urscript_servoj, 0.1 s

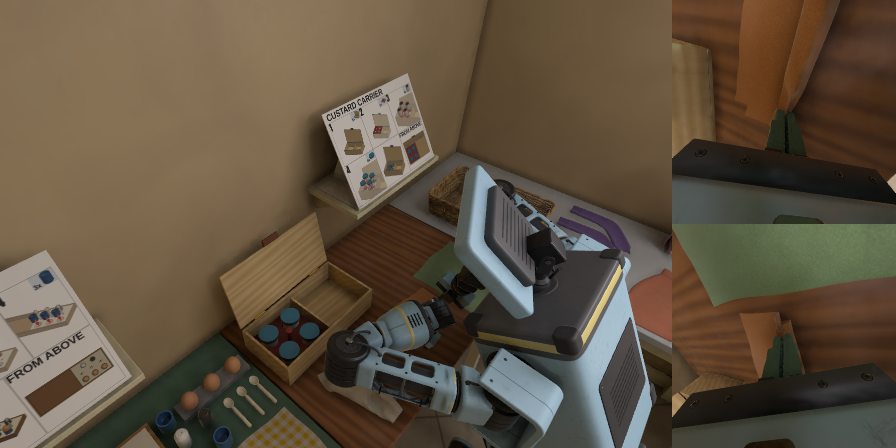R joints 129 27 -107 140 -119 86 27, 382 -93 34, 41 0 -91, -91 1 -41, 2. L joints 126 31 -105 141 59 -88 23, 386 105 33, 41 0 -91, -91 -1 -41, 2. Torso joints 339. Base. Camera 38 812 1141, 51 -57 -65, -74 -67 0
servoj([2.2550, 0.4734, -1.8743, 2.4443, -2.0723, 1.5053, 0.4635]) # right
rq_move(250) # right
servoj([2.2016, 0.5408, -1.8368, 2.4595, 1.0340, -1.5323, 0.4048]) # left
rq_move(251) # left
set_torso([0.339])
set_base([0.000, 0.000, 0.0000])

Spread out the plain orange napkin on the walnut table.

servoj([2.2538, 0.4539, -1.8939, 2.4727, -2.1109, 1.5284, 0.5135]) # right
rq_move(255) # right
servoj([2.1922, 0.5249, -1.8535, 2.4873, 0.9949, -1.5604, 0.4481]) # left
rq_move(255) # left
set_torso([0.336])
